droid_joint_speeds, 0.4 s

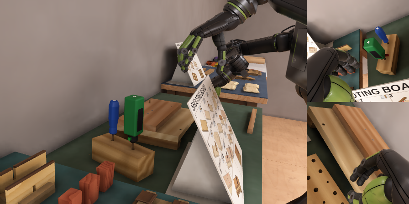R joints 74 37 -98 128 26 -73 80, 407 -46 103, 10 3 -100, 93 37 10, 15, tips 15 32 125, 24 62 126, 6 62 125, -10 40 66, -21 39 60. L joints 82 82 -58 116 74 -85 43, 440 397 321, 0 -1 -100, -98 -20 0, 72, tips 15 -3 125, 21 -91 126, 4 -90 125, -12 -92 122, -28 -93 108. Torso joints 445. Base. Camera 435 1087 408, 17 -95 -26, -98 -19 7

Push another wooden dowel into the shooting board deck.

[-0.27, -0.14, -0.15, 0.33, -0.43, -0.45, 0.27, 0.84, 0.000, 0.000, 0.000, 0.000, 0.000, 0.000, 0.000, 0.000, 0.000, 0.000, 0.000, 0.000, 0.000, 0.000, 0.000, 0.00, -0.01, 0.00, 0.00, 0.00, 0.00, 0.00, 0.25, 0.000, 0.000, 0.000, 0.000, 0.000, 0.000, 0.000, 0.000, 0.000, 0.000, 0.000, 0.000, 0.000, 0.000, 0.000, 0.000, 0.000, 0.000, 0.000]
